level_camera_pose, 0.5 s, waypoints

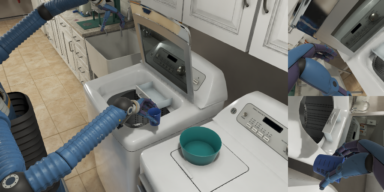R 49 810 976, 75 65 9, -11 -1 99, 65, tips 15 1 144, 23 81 142, 6 81 143, -11 80 137. L -194 559 1516, 0 100 0, -86 0 -52, 116, tips 15 27 139, 23 -111 142, 6 -111 142, -11 -111 137. Camera 1848, 0 58 82, 100 0 0
R512702494575565509489499599065t500500500i500500500m500500500r500500500 L452640629500600500414500448116t500500500i500500500m500500500r500500500

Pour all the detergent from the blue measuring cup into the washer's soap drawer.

R509705525574566513484499599051t500517502i499486498m500491498r500497500
